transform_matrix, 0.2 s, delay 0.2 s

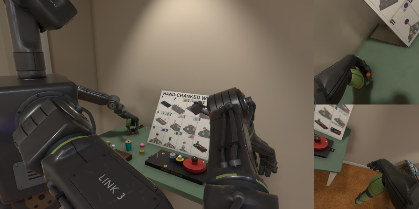R 433 -331 968, -1 0 -100, 100 1 -1, 96, tips 15 -12 123, 21 106 124, 4 106 125, -13 107 122, -28 104 102. L 486 432 815, 0 0 -100, -100 -3 0, 8, tips 15 -34 124, 24 -57 125, 6 -56 125, -10 -40 62, -21 -39 57. Base. Camera 17 -589 1264, 52 82 -24, 85 -53 -1
right matrix: -0.006 1.000 -0.007 0.433 1.000 0.006 0.002 -0.331 0.002 -0.007 -1.000 0.968; gripper: 0.096; thumb: 0.015 -0.012 0.123; index: 0.021 0.106 0.124; middle: 0.004 0.106 0.125; ring: -0.013 0.107 0.122; little: -0.028 0.104 0.102
left matrix: 0.031 -1.000 -0.004 0.486 -1.000 -0.031 0.002 0.432 -0.002 0.004 -1.000 0.815; gripper: 0.008; thumb: 0.015 -0.034 0.124; index: 0.024 -0.057 0.125; middle: 0.006 -0.056 0.125; ring: -0.010 -0.040 0.062; little: -0.021 -0.039 0.057
base: 0.000 0.000 0.000

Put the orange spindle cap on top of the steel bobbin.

left matrix: 0.031 -1.000 -0.003 0.486 -1.000 -0.031 0.002 0.432 -0.002 0.003 -1.000 0.820; gripper: 0.000; thumb: 0.017 -0.045 0.121; index: 0.023 -0.052 0.123; middle: 0.005 -0.050 0.122; ring: -0.010 -0.040 0.058; little: -0.021 -0.039 0.054
